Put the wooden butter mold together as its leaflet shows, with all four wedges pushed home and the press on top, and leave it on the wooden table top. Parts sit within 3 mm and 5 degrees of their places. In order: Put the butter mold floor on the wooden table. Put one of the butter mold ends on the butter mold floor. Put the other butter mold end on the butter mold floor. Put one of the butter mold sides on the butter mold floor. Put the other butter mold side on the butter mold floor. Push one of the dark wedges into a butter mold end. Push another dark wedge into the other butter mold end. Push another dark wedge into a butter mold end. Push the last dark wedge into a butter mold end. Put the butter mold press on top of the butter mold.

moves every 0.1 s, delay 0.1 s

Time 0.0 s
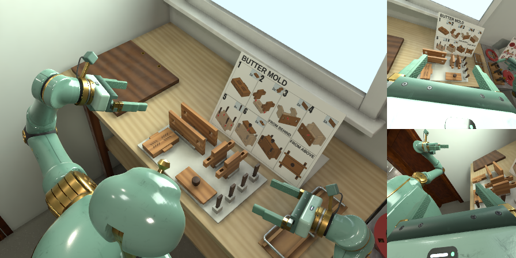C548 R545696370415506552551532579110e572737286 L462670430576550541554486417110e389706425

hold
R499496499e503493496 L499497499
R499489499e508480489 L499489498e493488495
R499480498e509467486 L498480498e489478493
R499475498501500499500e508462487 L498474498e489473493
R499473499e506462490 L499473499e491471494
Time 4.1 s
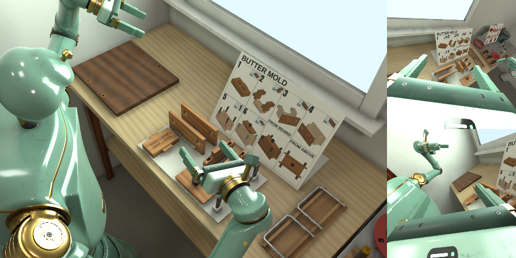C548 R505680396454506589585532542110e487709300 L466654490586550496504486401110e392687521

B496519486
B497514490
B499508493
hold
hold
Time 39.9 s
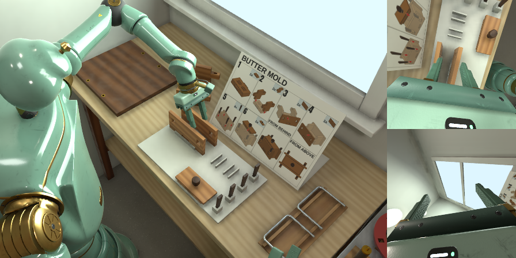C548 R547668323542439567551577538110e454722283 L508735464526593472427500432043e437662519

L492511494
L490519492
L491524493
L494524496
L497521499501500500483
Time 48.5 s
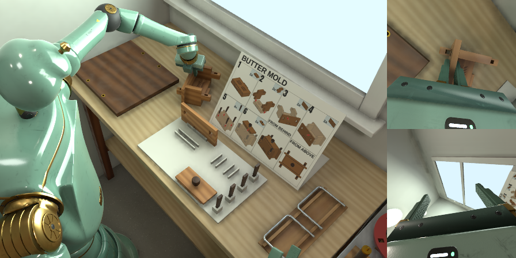C548 R547668323542439567551577538110e454722283 L502752548511593536595500470012e430671523

hold
hold
L499499500
hold
hold
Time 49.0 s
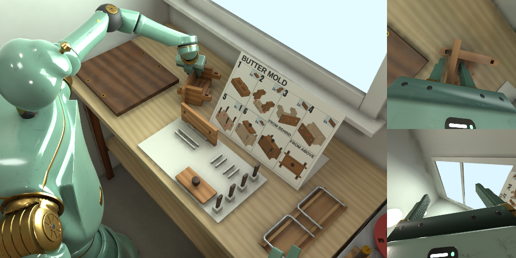C548 R547668323542439567551577538110e454722283 L502752548511593536595500470036e430671523

hold
L500492500
L500483500
L499474499
L498467498
L495466494e490484503
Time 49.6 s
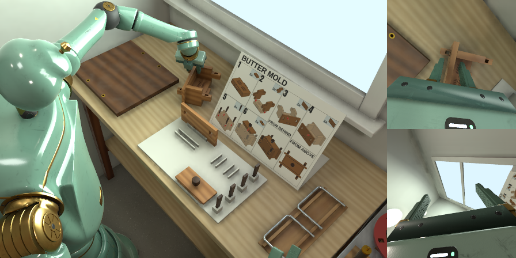C548 R547668323542439567551577538110e454722283 L502744547511593536595500470036e427667524

L490470490
L484475484
L480479479
L480482479
L483486481
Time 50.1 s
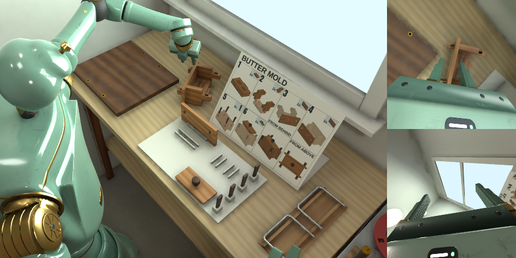C548 R547668323542439567551577538110e454722283 L495729539512593536595500470036e417662526

L487491486
L491494492
L495497496
hold
hold
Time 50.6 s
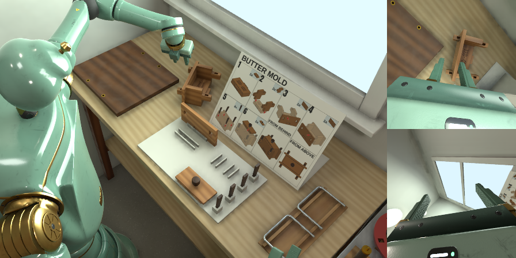C548 R547668323542439567551577538110e454722283 L490725534511593536595500470036e414662527

hold
hold
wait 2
L500500495500497500508
L501500489500493500500
L502502478500487500500
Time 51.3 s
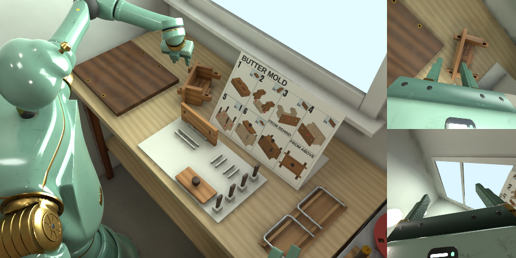C548 R547667323542439567551577538110e454722283 L490726532509593536597500475044e416662527

L504504466500480500500
L505506454500472500500
L506508445500467501500e549492480
L506508442501465501500e551494476
L506508443501466500500
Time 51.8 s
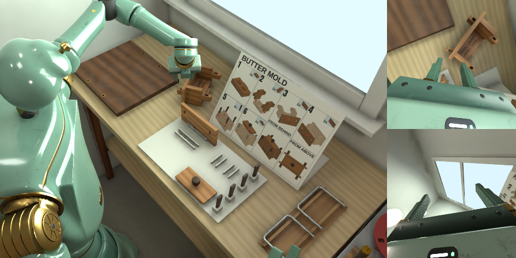C548 R547668323542439567551577538110e454722283 L494729507490592537597500525044e437658518

L505507447500469500500
L504506454499473500500
L503505465499479500500
L503505474500484500500
L502507485500491500500
